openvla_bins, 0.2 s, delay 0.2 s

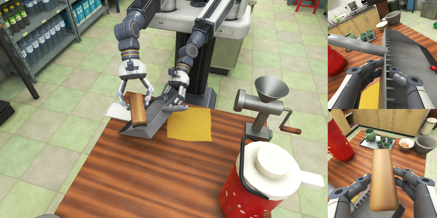R -90 -15 714, 13 99 2, -98 13 -12, 41, tips 0 -29 145, 12 29 146, -12 29 146. L 27 -14 868, -32 93 -19, -79 -14 60, 0, tips 0 9 144, 12 -3 145, -12 -7 146. Camera 1526, 1 -67 -74

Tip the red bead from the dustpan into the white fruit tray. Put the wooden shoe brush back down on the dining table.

128 128 128 128 128 128 54 128 128 128 128 128 128 128 128 128 122 121 126 117 134 117 0 128 128 128 128 128 128 128 128 128
